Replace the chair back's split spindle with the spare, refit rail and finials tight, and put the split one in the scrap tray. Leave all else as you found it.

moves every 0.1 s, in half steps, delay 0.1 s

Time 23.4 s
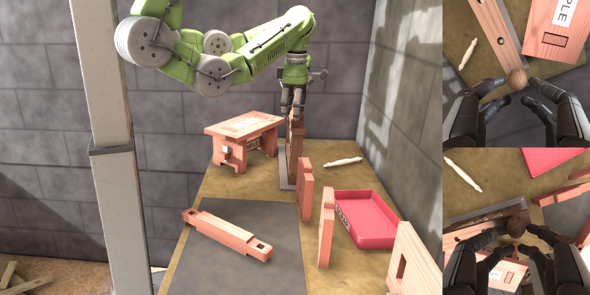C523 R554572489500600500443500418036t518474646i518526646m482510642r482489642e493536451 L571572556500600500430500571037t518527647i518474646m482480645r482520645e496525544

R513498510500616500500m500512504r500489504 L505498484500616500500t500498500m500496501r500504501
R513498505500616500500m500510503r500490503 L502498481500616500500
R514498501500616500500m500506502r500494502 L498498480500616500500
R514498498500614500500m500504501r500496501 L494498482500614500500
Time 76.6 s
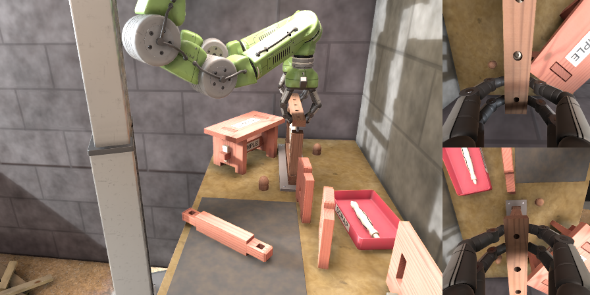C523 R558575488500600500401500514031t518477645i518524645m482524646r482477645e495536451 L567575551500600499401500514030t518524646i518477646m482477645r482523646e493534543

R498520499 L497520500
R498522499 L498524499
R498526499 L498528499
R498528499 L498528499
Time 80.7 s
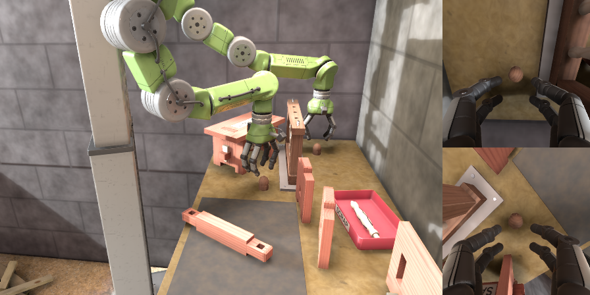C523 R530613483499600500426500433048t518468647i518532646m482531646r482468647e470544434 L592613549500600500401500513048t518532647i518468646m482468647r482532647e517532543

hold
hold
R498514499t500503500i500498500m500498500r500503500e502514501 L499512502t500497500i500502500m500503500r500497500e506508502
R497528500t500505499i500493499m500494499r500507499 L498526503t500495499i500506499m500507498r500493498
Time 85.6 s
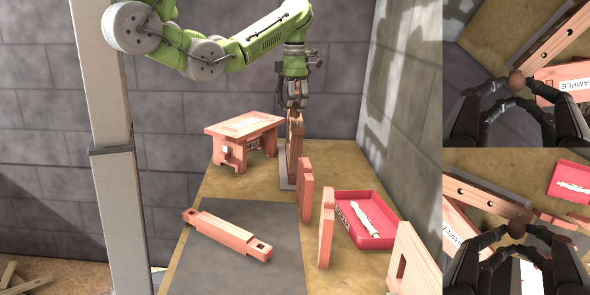C523 R552566485499600500532501405026t519480646i518522647m482506642r482495642e490528448 L566566557501600500421501439026t518520646i518479646m482494641r482505641e493532545

L493504499500498503500
hold
hold
hold
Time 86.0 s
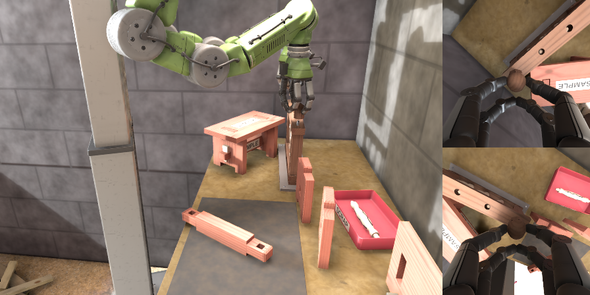C523 R554567485500600500536500407026t519480646i518522647m482506642r482495642e490528448 L564567557500600500422500437026t518520646i518479646m482494641r482505641e493532545

hold
R497500498
R496500499
hold
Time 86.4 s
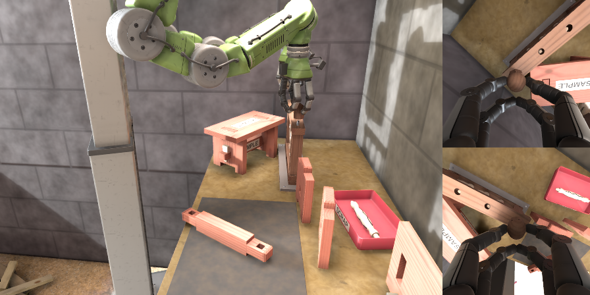C523 R553567485500600500535500407026t519480646i518522647m482506642r482495642e490528448 L564567557500600500422500437026t518520646i518479646m482494641r482505641e493532545

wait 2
R498502499 L497502500
R498508499 L497508500
R498510499 L498510499e500502500
R498510499 L498510499e499500502
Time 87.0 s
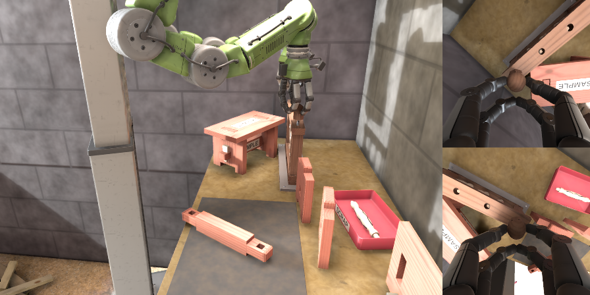C523 R553568485500600500535500406026t519480646i518522647m482506642r482495642e490529448 L564568557500600500422500437026t518520646i518479646m482494641r482505641e493533545

R498508499500500500500 L498508499e499500502
R497508500 L497510500e497502500
R497504500
hold
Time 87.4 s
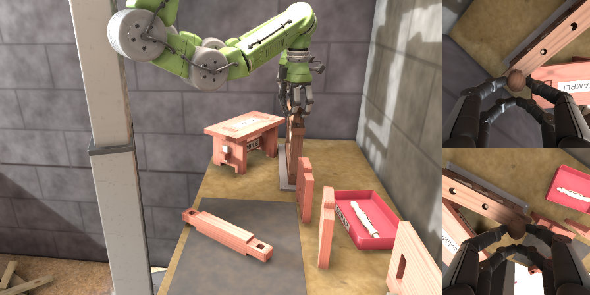C523 R553570485500600500535500406026t519480646i518522647m482506642r482495642e490531448 L564570557500600500422500437025t518520646i518479646m482494641r482505641e492533545

hold
hold
hold
hold
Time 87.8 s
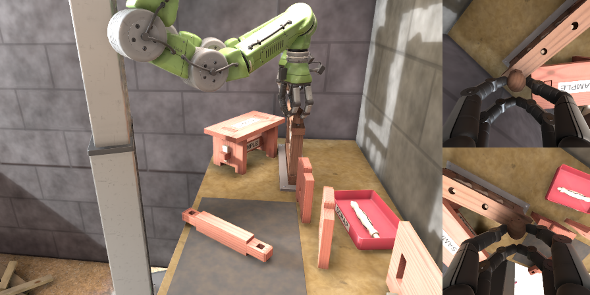C523 R553570485500600500535500406026t519480646i518522647m482506642r482495642e490531448 L564570557500600500422500437026t518520646i518479646m482494641r482505641e492533545

R498504499 L498504499
R498508499500502500500 L498508499
R499510502 L498510499500502500500
R498508503500510500500 L500508500500512500500
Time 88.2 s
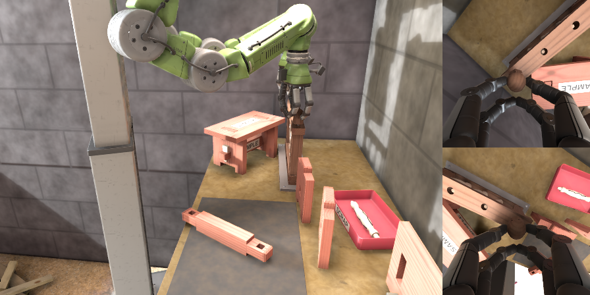C523 R553571485500600500534500406026t519480646i518522647m482506642r482495642e490532448 L564571557500600500422500437026t518520646i518479646m482494641r482505641e492534545

R497506508500548500500 L505504504500550500500
R497504513500590500500 L511502506500590500500
R499504517500614500500 L516502505500612500500
R502504517500618500500 L517502501500616500500
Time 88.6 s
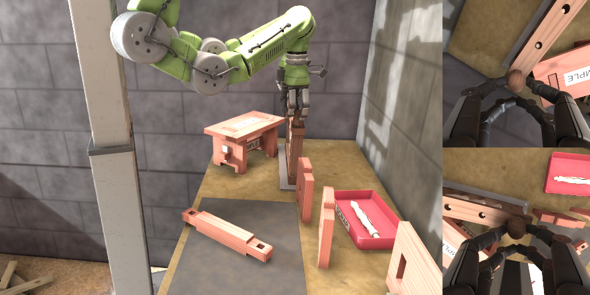C523 R553572487500600500493500400026t518480646i518522646m482506642r482495642e491535449 L566572557500600500403500476025t518521646i518479646m482494641r482505641e494532545

R506504515502618501500 L517502498500618500500
R510504513502618501500 L516502492500618500500
R513502510502618501500 L515502491500618500500
R515502507500618500500 L513502487500618500500
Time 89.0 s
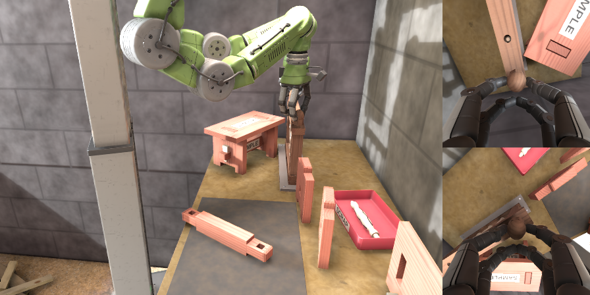C523 R555572490500600500422500438026t518480646i518522646m482506642r482495642e495538452 L569572557500600500417500556025t518521646i518479646m482494641r482505641e496527545

R516504502500618500500 L510502485500616500500
R516504500500620500500 L505502484500616500500
R516504495502618501500 L502502481500616500500
R516504492502618501500 L498502480498618499500
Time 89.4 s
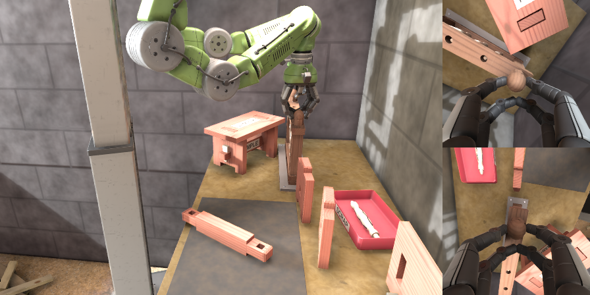C523 R559572491500600500401501517026t518480646i518522646m482506642r482495642e498538453 L571572554500600500485500599025t518520646i518479646m482494641r482505641e497524544

R514502488500618500500 L494502482498618499500
R511502486500618500500 L491502483500618500500
R508504483500618500500 L488502486500618500500
R505504481500620500500 L484502488500618500500
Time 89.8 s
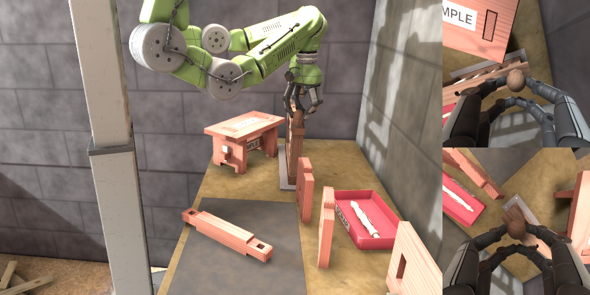C523 R562572488500600500446500584026t518480646i518522646m482506642r482495642e499537453 L571572550500600500563500577025t518520646i518479646m482494641r482505641e494520542

R500504480500618500500 L482502491498616499500e482500496
R498504480498618499500 L481502495498618499500i500527489e484510498
R492504481498618499500 L480502500500618500500e486514499
R489504481500620500500 L480502502500618500500e486512499
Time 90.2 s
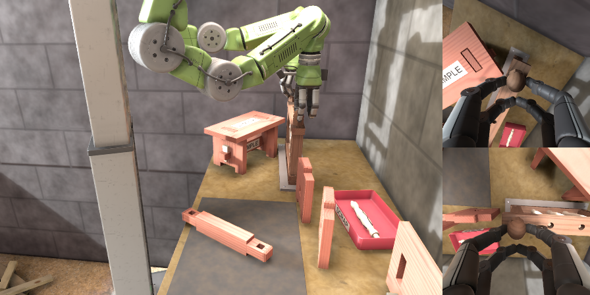C523 R562572485500600500526500597026t518480646i518522646m482506642r482495642e498538452 L567572548500600500600500505025t518520646i518479646m482494641r482505641e491521542

R487504485500620500500 L482502506500618500500e486512502
R484504488500618500500 L483502509500616500500e488510503
R482504491500618500500i499472488 L485502513500616500500e490508503
R482504494499618502500 L488502516500618500500e493506505
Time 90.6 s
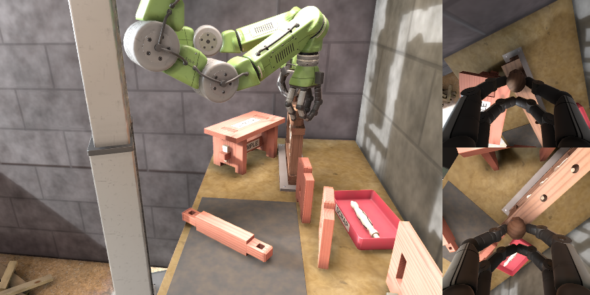C523 R559572482500600500589499545026t518480646i518522646m482506642r482495642e495538450 L564572550500600500571500430025t518520646i518479646m482494641r482505641e488523542

R480504497499618502500 L492502517500618500500e496502505
R482504501499610502500 L495502516500610500500e501500506
R486504502500572500500 L499502512500570500500e502500504
Re491486498 L499502504502528501500e504502501
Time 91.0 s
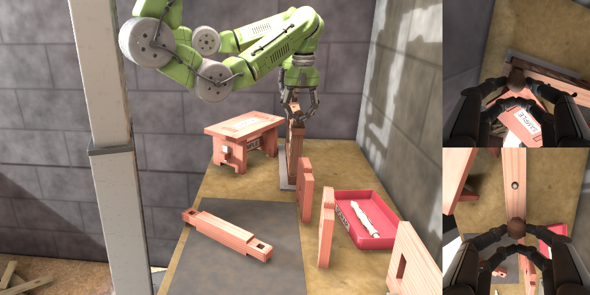C523 R556572482500600500595500469026t518480647i518522646m482506642r482495642e492538449 L562572553500600500500500400025t518520646i518479646m482494641r482505641e487523543

hold
Ri499472488
Rt500515495i499479492m500491496r500509496 Lt500486495i500521492m500508496r500492496
R498500499t500505499i500492498m500497499r500503499 L500498500t500495499i500507498m500503499r500497499
R501496498499492502500t500499500i500501500m500501500r500499500 L500496500500490500500t500501500i500499500m500499500r500501500
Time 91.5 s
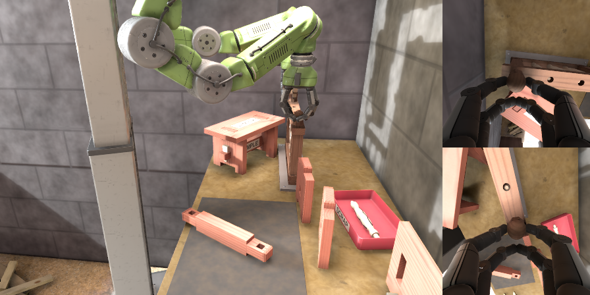C523 R556572482500600500593500464026t518480647i518522646m482506642r482494642e492538449 L562572553500600500495500400026t518520646i518479646m482494641r482506641e487523543

R508498496499452502500t500499500m500501500r500499500 L501496493500450500500t500501500i500499500m500499500r500501500
R514498495500408500500t500499500i500502500m500502500r500498500 L503496487500406500500t500501500i500498500m500498500r500502500
R516498500500384500500t500499499i500502500m500502500r500498500 L505496484500384500500t500501500i500498500m500498500r500502500
R515498504501380498500t500497499i500504500m500507501r500493501 L506498482500380500500t500503499i500497500m500497500r500503500
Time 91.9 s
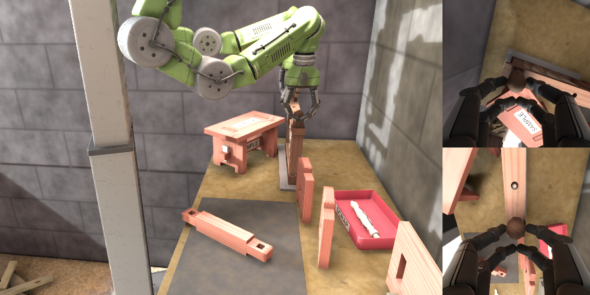C523 R558572482499600500600501507031t519477647i518524647m482508642r482492642e494534449 L563572552500600500537500407031t518523647i518476646m482492642r482508642e489526542

R513498505501380498500t500496499i500502500m500512503r500487503 L510498485500378500500
R513498510501380498500t500497500i500500499m500513504r500487504 L511500489500378500500t500501500i500499500
R510498513500380500500t500500501i500499500m500511503r500489503 L515498494500380500500t500499500m500492502r500508502
R506500518500380500500t500502500 L515500497500380500500i500501500m500489504r500511504
